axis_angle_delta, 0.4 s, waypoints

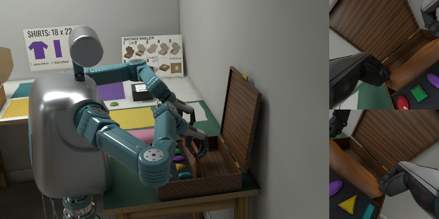R 437 -286 139, 5 -1 -100, 98 -21 5, 0, tips 15 42 123, 20 54 125, 4 54 124. L 479 -98 157, 4 -1 -100, -98 21 -5, 0, tips 16 -43 122, 21 -55 125, 5 -51 123. Base. Camera -109 -1435 899, 32 86 -41, 93 -37 -5

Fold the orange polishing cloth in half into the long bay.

right position: 1.4 -0.3 -1.0; rotation: -0.30 -0.95 0.00 3.1; thumb: 0.3 1.5 -0.6; index: 0.0 -1.0 -0.4; middle: 0.0 -0.3 -0.1
left position: 1.4 -0.3 -1.0; rotation: -0.14 -0.99 -0.03 3.1; thumb: 0.1 -1.2 -0.6; index: -0.1 1.1 -0.4; middle: 0.0 0.3 -0.1
base: 0.0 0.0 0.0
